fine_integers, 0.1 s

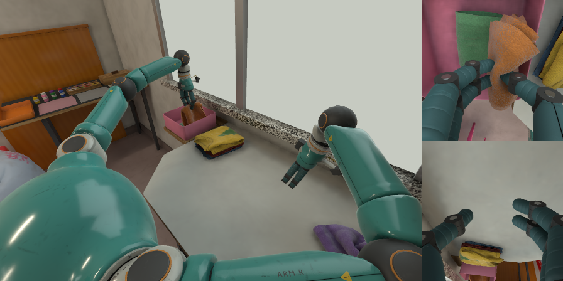R 581 -180 128, 7 33 -94, -99 -9 -10, 49, tips 0 -33 145, 12 32 146, -12 33 146. L 633 459 145, 1 -2 -100, -1 -100 2, 5, tips 0 17 146, 12 -5 147, -12 -5 148. Base. Camera 105 -405 598, 50 66 -56, 77 -64 -8
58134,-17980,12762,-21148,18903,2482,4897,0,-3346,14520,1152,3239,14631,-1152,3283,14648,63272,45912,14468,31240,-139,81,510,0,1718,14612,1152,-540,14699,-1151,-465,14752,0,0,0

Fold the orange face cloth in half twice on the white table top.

58123,-17988,12763,-21146,18902,2479,4923,0,-3348,14524,1152,3248,14634,-1151,3265,14651,63238,45101,15319,31046,-480,51,17,0,175,13978,1152,569,14165,-1151,724,14204,-1,-7,1
